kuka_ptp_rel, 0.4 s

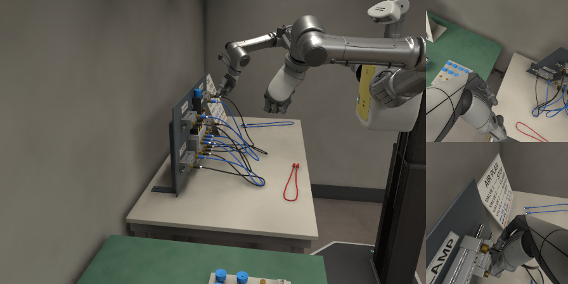R joints 91 57 -89 78 -103 73 -31, 764 -246 273, 49 37 -79, 0 -91 -42, 0, tips 18 39 122, 20 61 123, 7 49 68, -11 47 59. L joints 45 117 -45 87 -46 80 -133, 457 503 463, -12 -74 -66, -60 -48 64, 12, tips 16 -31 122, 18 -71 124, 7 -47 80, -11 -43 71. Torso joints 743. Base. Camera 471 1555 759, 16 -91 -37, -99 -17 0

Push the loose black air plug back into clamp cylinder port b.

R: PTP_REL {A1 -0.26, A2 -0.55, A3 0.31, A4 -1.75, A5 0.20, A6 -0.63, A7 -1.50}
R: SET_thumb({thumb_x 0.0, thumb_y 1.1, thumb_z -0.6})
R: SET_ring({ring_x 0.0, ring_y 0.0, ring_z 1.1})
L: PTP_REL {A1 0.00, A2 -0.23, A3 0.12, A4 -0.15, A5 -0.19, A6 0.11, A7 0.10}
L: GRIP(11.8)
SET_base({forward -0.3, left -0.3, turn_left -0.02})
